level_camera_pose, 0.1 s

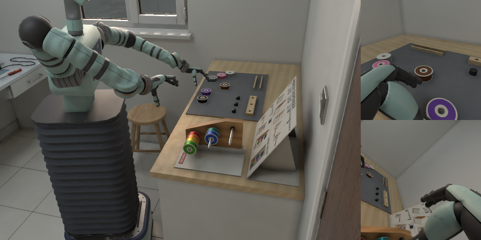R -75 535 1100, 35 87 35, 62 -50 61, 81, tips 13 -10 103, 18 89 104, 3 90 105. L 89 804 1785, 42 73 -55, -79 0 -61, 81, tips 13 9 104, 17 -84 106, 3 -89 106. Base. Camera 875, -2 51 86, 100 5 0
R481634525535587535562450561081t500500500i500500500m500500500 L522701696542573445421500439081t500500500i500500500m500500500 B500500500

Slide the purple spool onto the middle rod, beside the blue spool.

R481634525535587536562450561081 L523702696542573445421500439079t500495501i500500499m500502500
